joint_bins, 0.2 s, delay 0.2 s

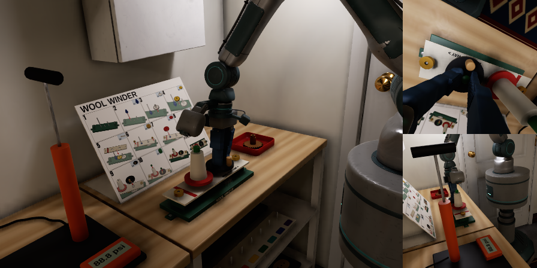R joints -23 31 117 15 31 2, 466 225 82, -2 14 -99, -14 98 14, 16. Torso joints 150. Base. Camera -129 870 517, 66 -65 -37, -71 -70 -6

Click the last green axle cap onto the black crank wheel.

128 128 128 128 128 128 90 128 128 128 128
